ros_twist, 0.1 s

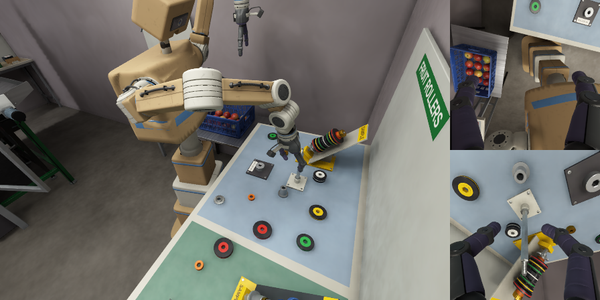R 523 -196 152, 18 18 -97, -71 71 1, 57, tips 0 -42 146, 0 31 147. L 283 200 448, 0 0 -100, 0 -100 0, 126, tips 0 75 146, 0 -74 147. Base. Camera 482 -773 704, -26 72 -65, 96 25 -11

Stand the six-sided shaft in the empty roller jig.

right_twist: {linear: {x: 0.007, y: 0.012, z: -0.006}, angular: {x: 0.00, y: 0.00, z: 0.00}}
right_gripper: {position: 0.045}
right_thumb: {thumb_x: 0.000, thumb_y: 0.055, thumb_z: 0.000}
right_index: {index_x: 0.000, index_y: -0.022, index_z: 0.000}
left_twist: {linear: {x: -0.001, y: 0.004, z: 0.000}, angular: {x: 0.00, y: 0.00, z: 0.00}}
left_gripper: {position: 0.126}
left_thumb: {thumb_x: 0.000, thumb_y: 0.000, thumb_z: 0.000}
left_index: {index_x: 0.000, index_y: 0.000, index_z: 0.000}
cmd_vel: {linear: {x: 0.000, y: 0.000}, angular: {z: 0.00}}
